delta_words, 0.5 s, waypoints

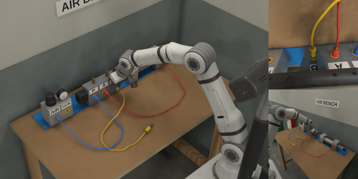R -77 1253 1516, -27 91 31, -76 0 -66, 14. Base. Camera 1314, 0 64 77, 100 -1 0

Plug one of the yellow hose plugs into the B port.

R left 6 down 1 away 6 tipaway 2 tipleft 1 close 14 B500500500
